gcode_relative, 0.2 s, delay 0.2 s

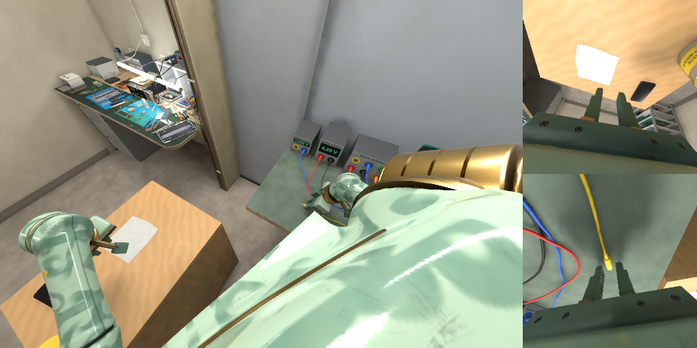R 232 -415 30, 39 14 -91, -34 94 0, 22. L 502 207 143, 36 19 -91, -48 88 -1, 26. Base. Head -40 52. Camera 95 -49 662, 47 -40 -78, -64 -77 0

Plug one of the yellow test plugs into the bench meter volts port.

T1 G91 G1 X-0.4 Y-0.3 Z-1.4
